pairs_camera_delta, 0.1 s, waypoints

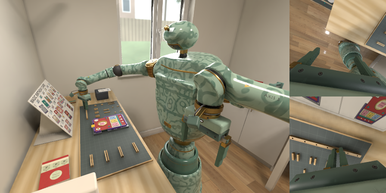R -471 90 1117, -1 92 39, -81 -24 54, 11. L 166 155 422, 0 92 39, -56 -33 76, 110. Base. Camera 555, 1 -92 -39

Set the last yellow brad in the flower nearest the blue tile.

R: position x=+0 y=-7 z=-4 rotation rx=-0.2 ry=+0.0 rz=+0.1 grip=-3 | L: position x=+0 y=+0 z=-1 rotation rx=-0.4 ry=-0.5 rz=+0.1 | base forward=+0 left=+0 turn_left=+0.0
